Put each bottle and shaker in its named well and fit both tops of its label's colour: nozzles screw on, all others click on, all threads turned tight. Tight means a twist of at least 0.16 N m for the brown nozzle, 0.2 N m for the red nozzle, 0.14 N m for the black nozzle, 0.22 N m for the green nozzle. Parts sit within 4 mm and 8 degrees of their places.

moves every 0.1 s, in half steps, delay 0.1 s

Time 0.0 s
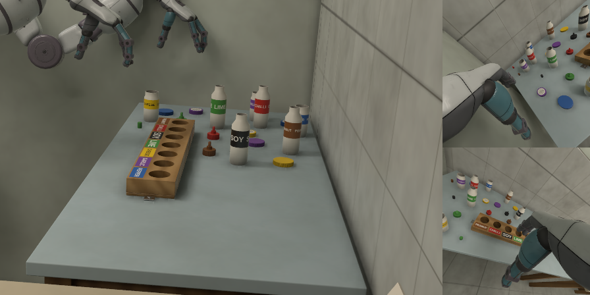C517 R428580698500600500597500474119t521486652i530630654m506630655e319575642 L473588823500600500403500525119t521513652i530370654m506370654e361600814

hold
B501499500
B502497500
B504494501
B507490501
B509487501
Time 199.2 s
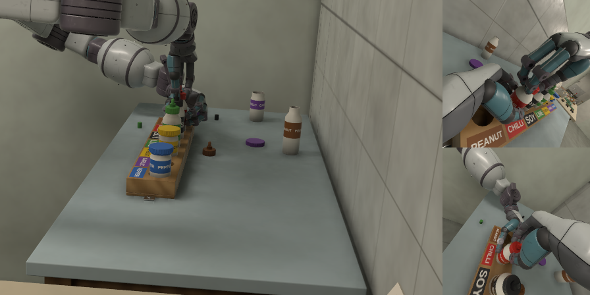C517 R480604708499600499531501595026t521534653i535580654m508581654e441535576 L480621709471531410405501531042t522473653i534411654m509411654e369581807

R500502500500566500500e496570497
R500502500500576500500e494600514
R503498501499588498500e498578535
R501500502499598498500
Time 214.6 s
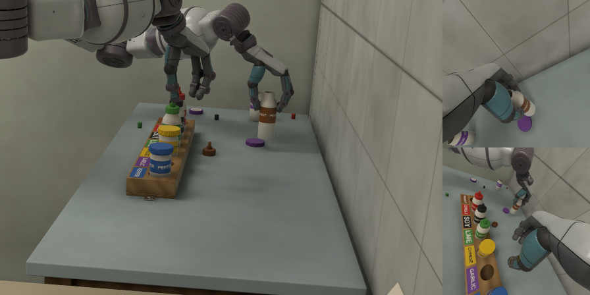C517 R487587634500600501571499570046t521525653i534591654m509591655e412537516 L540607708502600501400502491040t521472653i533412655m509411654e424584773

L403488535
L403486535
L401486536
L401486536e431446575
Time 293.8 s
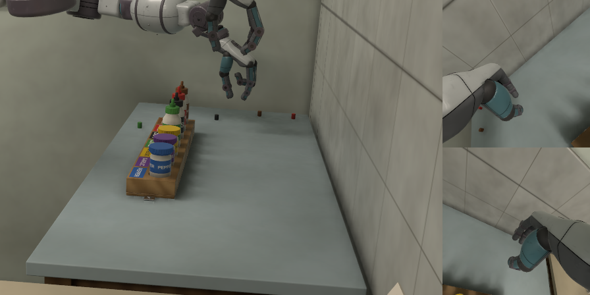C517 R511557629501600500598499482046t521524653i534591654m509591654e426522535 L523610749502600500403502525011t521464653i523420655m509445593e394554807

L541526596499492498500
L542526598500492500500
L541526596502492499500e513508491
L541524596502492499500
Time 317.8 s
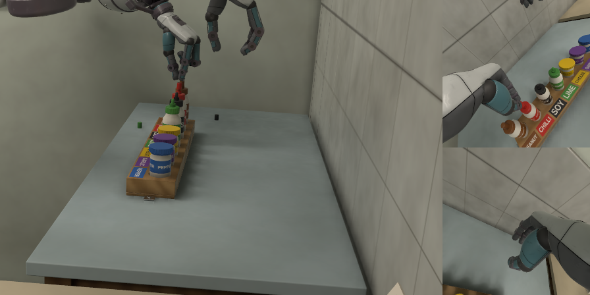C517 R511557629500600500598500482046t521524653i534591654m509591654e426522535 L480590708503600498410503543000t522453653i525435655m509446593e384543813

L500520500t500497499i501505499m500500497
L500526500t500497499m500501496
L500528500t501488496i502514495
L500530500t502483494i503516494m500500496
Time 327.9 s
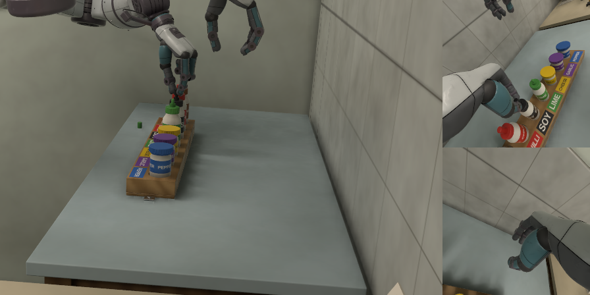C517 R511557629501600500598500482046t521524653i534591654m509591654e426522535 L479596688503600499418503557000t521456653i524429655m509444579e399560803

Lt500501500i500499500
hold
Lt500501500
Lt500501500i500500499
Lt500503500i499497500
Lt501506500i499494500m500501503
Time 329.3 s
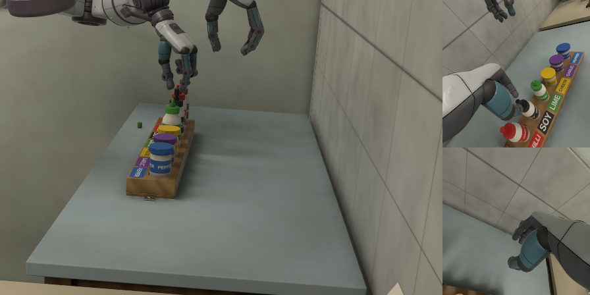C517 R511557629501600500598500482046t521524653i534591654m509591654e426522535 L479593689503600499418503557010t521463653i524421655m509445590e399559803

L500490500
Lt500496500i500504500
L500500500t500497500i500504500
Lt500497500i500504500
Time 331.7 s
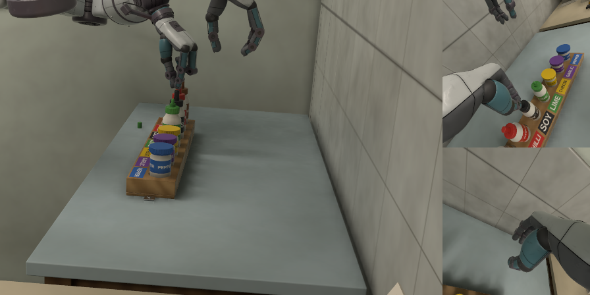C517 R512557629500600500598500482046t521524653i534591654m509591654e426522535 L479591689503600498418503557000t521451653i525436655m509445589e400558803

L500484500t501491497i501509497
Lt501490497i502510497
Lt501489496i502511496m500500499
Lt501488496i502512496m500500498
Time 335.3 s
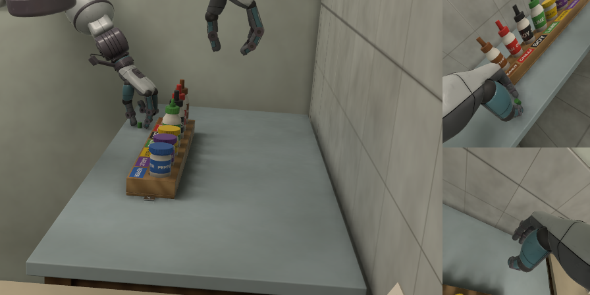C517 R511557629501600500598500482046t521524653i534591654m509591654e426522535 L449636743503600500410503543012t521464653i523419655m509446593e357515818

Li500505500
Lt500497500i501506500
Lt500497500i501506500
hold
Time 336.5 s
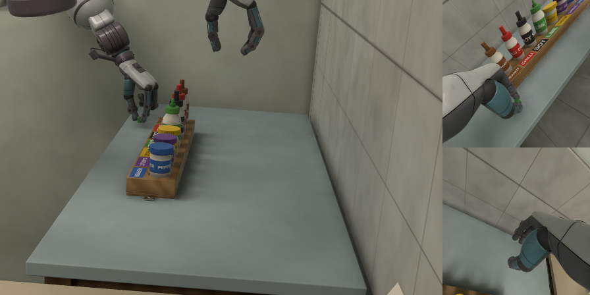C517 R511557629500600500598500482046t521524653i534591654m509591654e426522535 L450630743503600499410503544001t521458653i524429655m509445587e356511818

L511412469500504500500m500500496e489458492
L517412455500506500500e497474495
L522420443500506500500m500500496
L525432431500506500500
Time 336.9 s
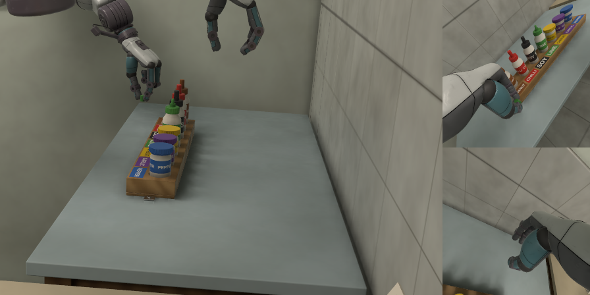C517 R511557629501600500598500482046t521524653i534591654m509591654e426522535 L452611736503600500412503547001t521458653i524429655m509445583e353502816

L529442422500506500500m500499497
L532450414498506501500
L532460411498504501500
L533468408500504500500
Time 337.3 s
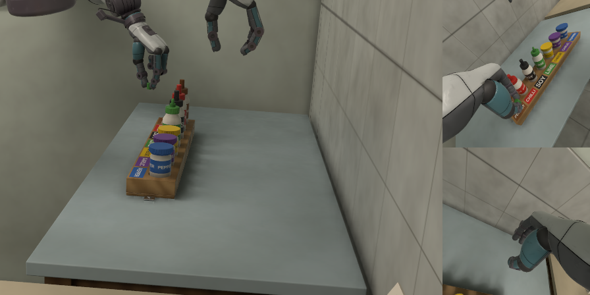C517 R511557629500600500598500482046t521524653i534591654m509591654e426522535 L459599718502600499414503550001t521458653i524429655m509444580e362511817

L534472405499506498500
L536474405499506498500
L536474405500506500500
L533476404e612626437
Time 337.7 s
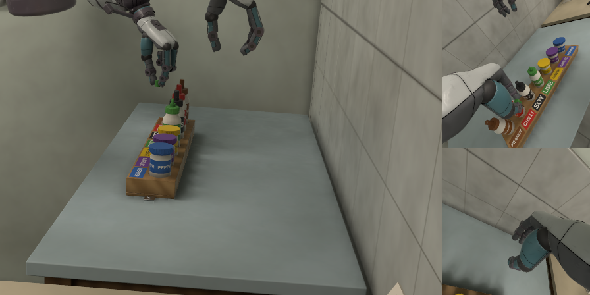C517 R511557629501600500598499482046t521524653i534591654m509591654e426522535 L467593699503600499416503553001t521458653i524429655m509444579e381539814

L533476404502504499500
L533476404501506497500
L531480412
L526488425500504500500
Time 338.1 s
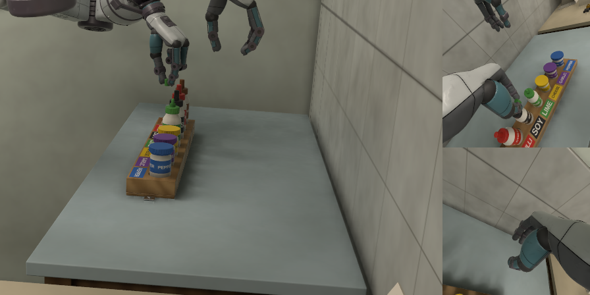C517 R511557629501600500598499482046t521524653i534591654m509591654e426522535 L474588679503600499418503556001t521458653i524429655m509444579e405562799

L518502448
L509514470
L503514489499502498500
L501504497
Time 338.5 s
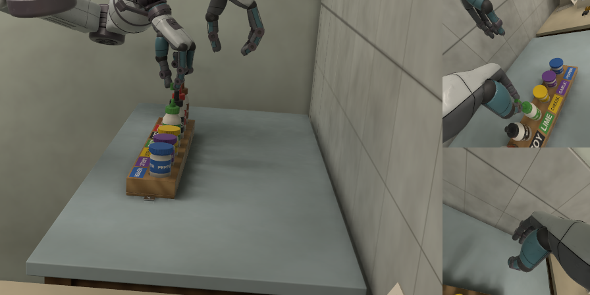C517 R511557629500600500598500482046t521524653i534591654m509591654e426522535 L478589669502600499418502558001t521458653i524429655m509444579e416571788

hold
hold
L500512500500498500500t501490497i502510497
L502524499502498499500t502484495i503517494
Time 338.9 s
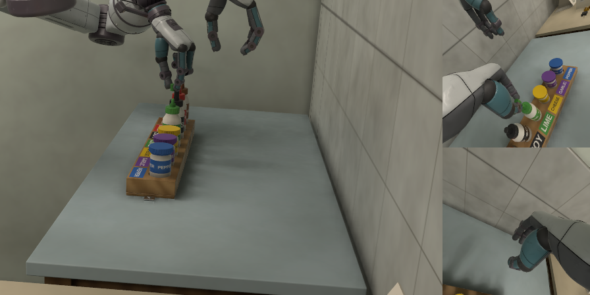C517 R511557629501600500598500482046t521524653i534591654m509591654e426522535 L478589669503600498419503558001t521458653i524429655m509444579e416571788

L500526500t502481494i503519493
L500520500t502481494i503520493
L500516500m500500499
L500514500i503519493
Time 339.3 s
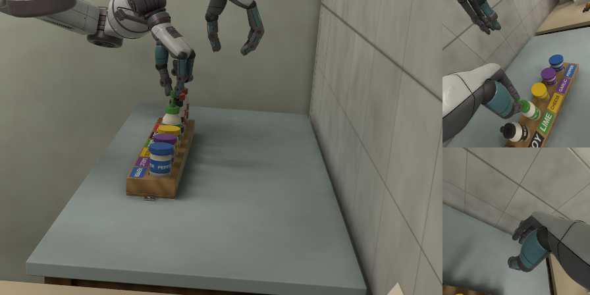C517 R511557629500600500598500482046t521524653i534591654m509591654e426522535 L478594669503600499418503558000t521458653i524430655m509444579e415573788

L500512500t503483494i503518493
L500510500t503484495i503516494
Lt503485495i503515494
hold
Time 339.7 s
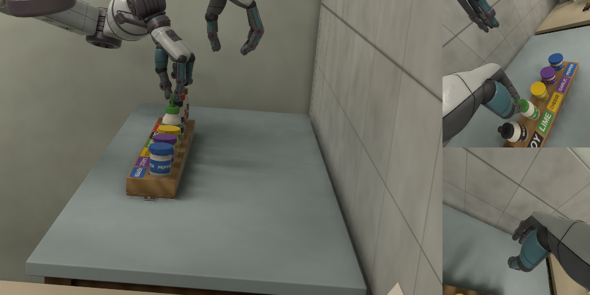C517 R511557629501600500598499482046t521524653i534591654m509591654e426522535 L478596669503600499418503558000t521458653i524430655m509444579e415574788

Lt502486496i502514495
Lt503484495i502516494
Lt502487497i502513496
Lt501496499i501504499
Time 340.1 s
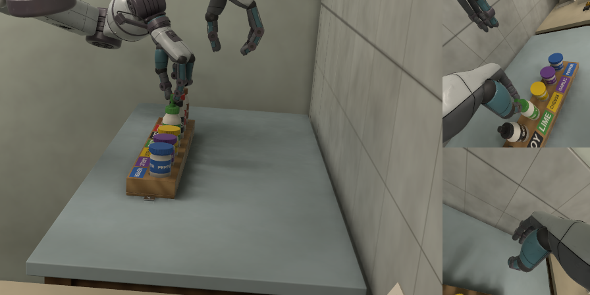C517 R511557629500600500598500482046t521524653i534591654m509591654e426522535 L478596669503600499418503558000t521457653i524430655m509444578e415574788

Lt500501500i501500500
Li500500499
Lt500501500i500500499
Lt500501500i500499500
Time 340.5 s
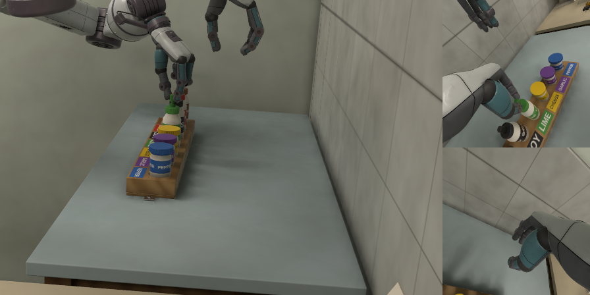C517 R511557629501600500598500482046t521524653i534591654m509591654e426522535 L478596669503600499418503558003t521459653i525428655m509444578e415574788

Lt500503500i499497500
Lt500506500i499492500m500501504
Lt500505500m500500507
Lt500502500i499495500m500501510
L500498500t500499500i499499500
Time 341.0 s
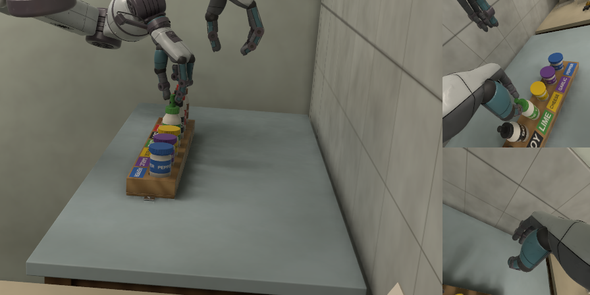C517 R511557629501600500598500482046t521524653i534591654m509591654e426522535 L478596669503600499418503558010t521464653i524422655m509445582e414574788

L500490500m500499504
L500478500m500500503
L499474503m500500503
L499478503t500499500i500501500m500501504
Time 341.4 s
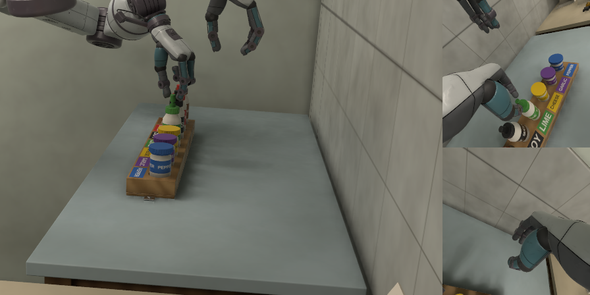C517 R511557629500600500598500482046t521524653i534591654m509591654e426522535 L478594669503600499418503558011t521463653i523421655m509445589e415573788

L498486501t500496500i500504500
L500492500
Lt500496500i500505500
Lt500497500i500505500
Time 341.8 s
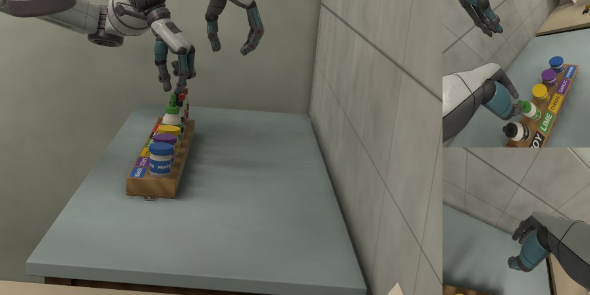C517 R511557629501600500598500482046t521524653i534591654m509591654e426522535 L478591669503600499418503558006t521461653i524424655m509446593e416572788

Lt500497500
L500498500t500497500i501505500
Lt500497500i501505500
L500500500t500497500i501505500
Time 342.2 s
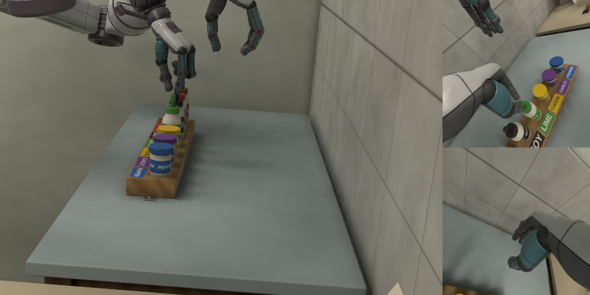C517 R511557629500600500598500482046t521524653i534591654m509591654e426522535 L478590669503600499418503558000t521458653i524428655m509446593e416572788

Lt500496500i501505500
L500502500
L500506500t500496500e499494503
L500514500t500496500
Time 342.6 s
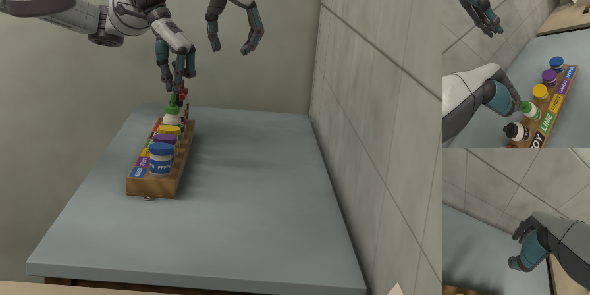C517 R511557629500600500598500482046t521524653i534591654m509591654e426522535 L478590669503600499418503558000t522453653i525434655m509446593e416572788

L500522500t500496500i500501500
L500526500t500498499i500504499
L501530502t501495498i501508497m500500497
L499534503t501496498
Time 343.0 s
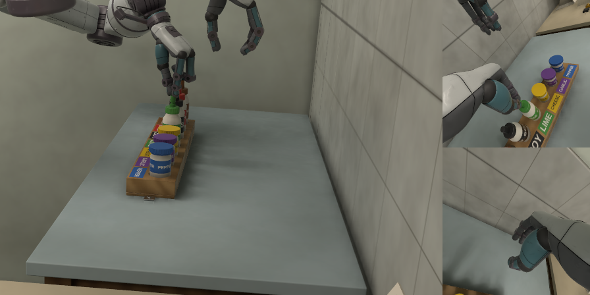C517 R511557629501600500598499482046t521524653i534591654m509591654e426522535 L478593669504600499418504558000t521451653i525433656m509446593e415572788

L499536503i501507498m500500497
L500534500t501493498m500500498
L500534500t501492498i501507498m500500497
L498530501t501490497i501507497
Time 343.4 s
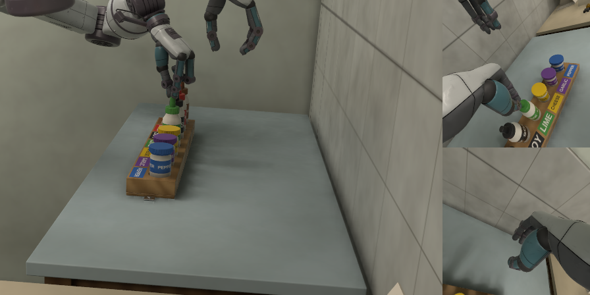C517 R511557629501600500598499482046t521524653i534591654m509591654e426522535 L478594669505600498418505557000t521453653i525437655m509446590e414573789

L498510501
L498484501t502487497i502509497m500500498
L501460502t502487497i502510497
L500444500t502488496i502512496m500500498
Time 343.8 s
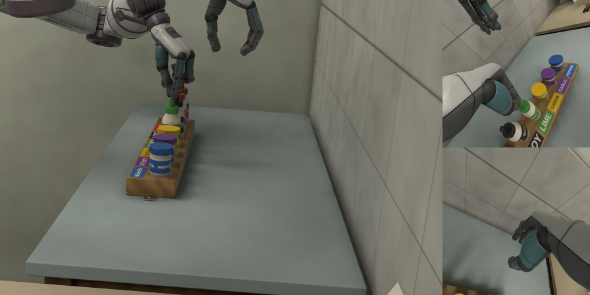C517 R511557629500600500598500482046t521524653i534591654m509591654e426522535 L478593669503600499418503558000t521451653i525436655m509446587e415572788

L497460499t501490497i501509497
Lt501493498i500506498
Lt501489497i501509497
L503500501t502489497
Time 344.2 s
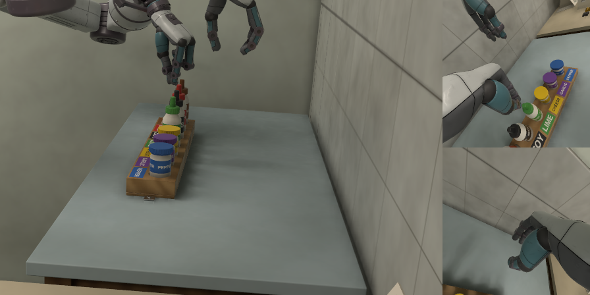C517 R511557629501600500598499482046t521524653i534591654m509591654e426522535 L478585669503600499418503558000t520451653i525437655m509446585e417570787

hold
Lt502493498i501506498m500499498
Lt501497499i500501500m500499497
Lt501499499i500499500m500500501
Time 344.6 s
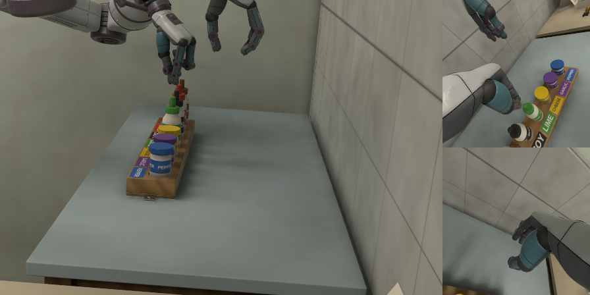C517 R511557629500600500598500482046t521524653i534591654m509591654e426522535 L478585669503600499418503558000t520451653i525436655m509446585e418570787

Lt500499499i500498500m500501505
Lt501498499m500501507
Lt501497499i500499500
Lt501496499
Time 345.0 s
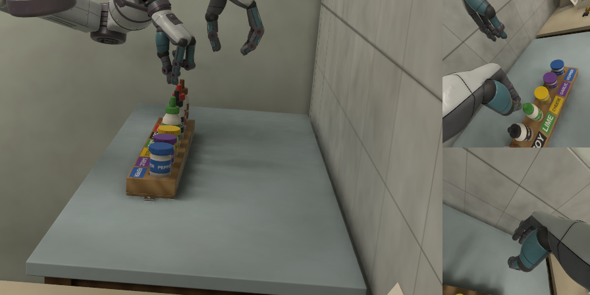C517 R511557629501600500598500482046t521524653i534591654m509591654e426522535 L478585669503600499418503558000t520453653i525437655m509446588e418570787

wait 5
Lt501497499
Li501497501
hold
hold
Li500499500m500500499
Lt500496499
Lt500497499m500500498
hold
hold
hold
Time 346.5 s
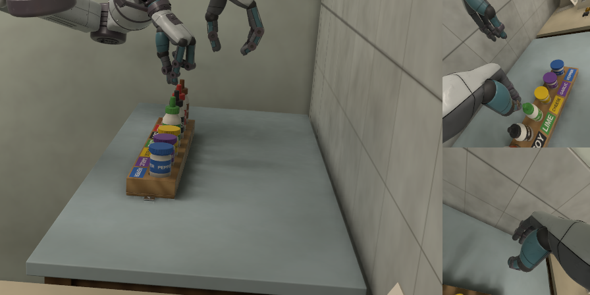C517 R511557629500600500598500482046t521524653i534591654m509591654e426522535 L478585669503600499418503558000t520453653i527437655m509446588e418570787

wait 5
Li500497500
hold
Lm500500499
hold
L492492506t500503500i499491502m499500500
L481480516501500502500t500522502i498474504m500500503
L468464530t501536502i496450503m500500505
L456448541501500502500t501540500i496451500
L452444546t500530498i497470498
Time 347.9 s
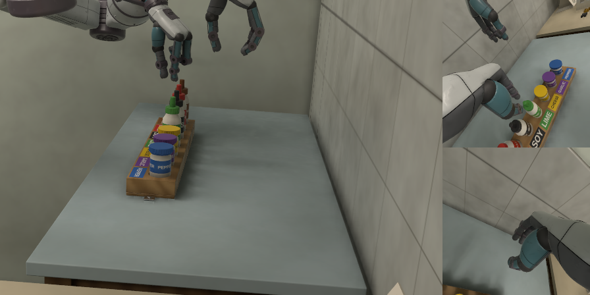C517 R511557629500600500598500482046t521524653i534591654m509591654e426522535 L474581672502600500418502558019t521471655i525418659m509446590e415567790

L454452542502500504500t500516498i498484497
L465474532t500505499i499490497
L479496520i499490497m500500501e473474526
L488506511i499493497
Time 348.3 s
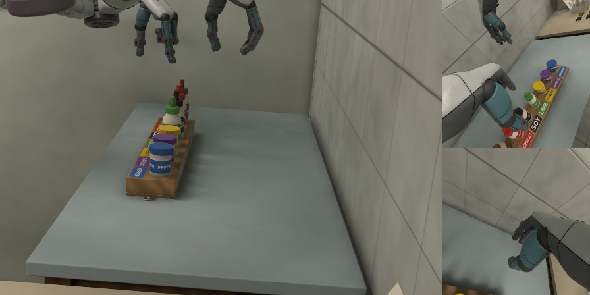C517 R511557629501600500598499482046t521524653i534591654m509591654e426522535 L464572681502600500418501557062t521499653i522389657m509446592e408558798

L496504505t500499500i499494498
Li499495498
Li500495498
Li500496497
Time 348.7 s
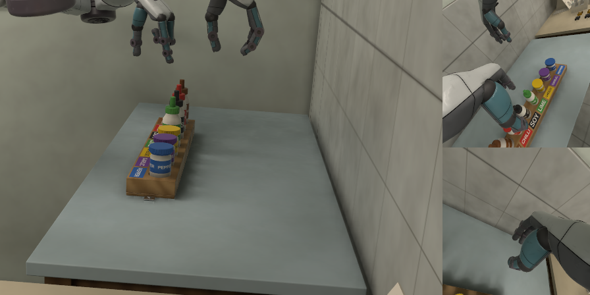C517 R511557629500600500598500482046t521524653i534591654m509591654e426522535 L463573682501600500418501558061t521498653i521387657m509446593e405556800

hold
Li500497498
Lt500499500i500501499
hold
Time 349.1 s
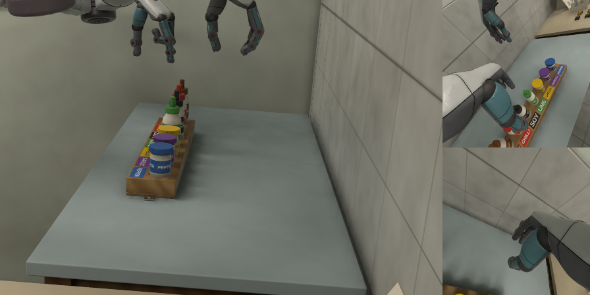C517 R511557629500600500598500482046t521524653i534591654m509591654e426522535 L463573682501600500418500558063t521498653i521384655m509446593e406556800

Li500503500
hold
hold
hold
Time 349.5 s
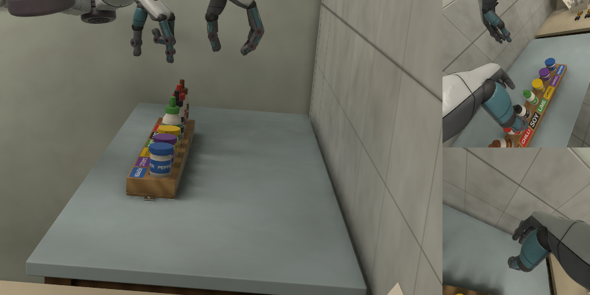C517 R511557629500600500598500482046t521524653i534591654m509591654e426522535 L463573682501600500418500558061t521498653i521387655m509446593e406556800

hold
hold
hold
hold
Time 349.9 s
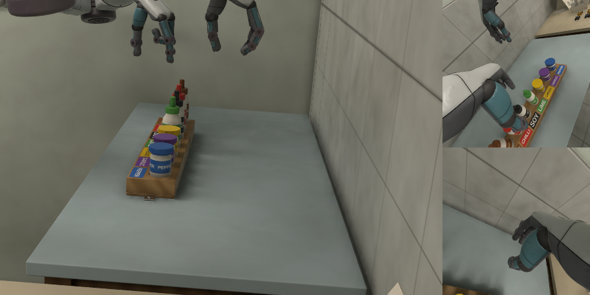C517 R511557629500600500598500482046t521524653i534591654m509591654e426522535 L463573682501600500418500558061t521498653i521387655m509446593e406556800

done
